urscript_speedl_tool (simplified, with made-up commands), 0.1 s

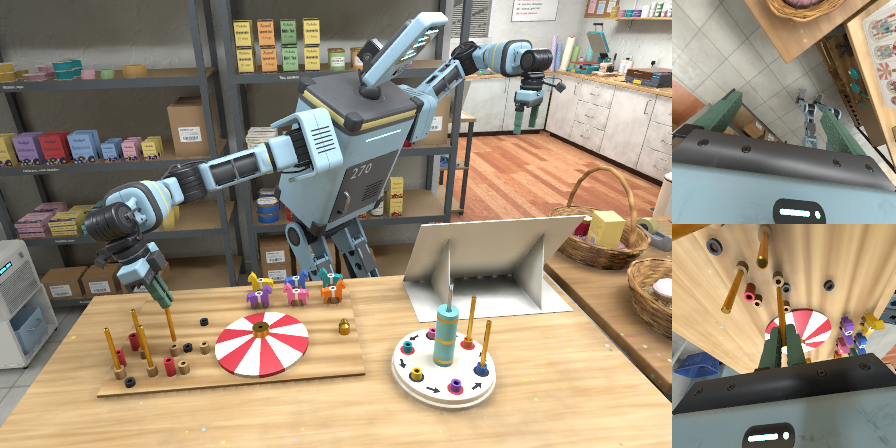R -391 560 787, 34 94 2, -6 0 100, 9. L 622 347 1431, 0 100 0, -69 0 -72, 110. Base. Camera 727, -1 44 90, 100 2 0

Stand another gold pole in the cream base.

right: speedl(in_tool([-0.200, -0.049, -0.022, 0.06, 0.01, 0.15]), a=5)
right: rq_move(255)
left: speedl(in_tool([0.000, 0.000, 0.000, 0.00, 0.00, 0.00]), a=5)
left: rq_move(0)
set_base([0.000, 0.000, 0.00])
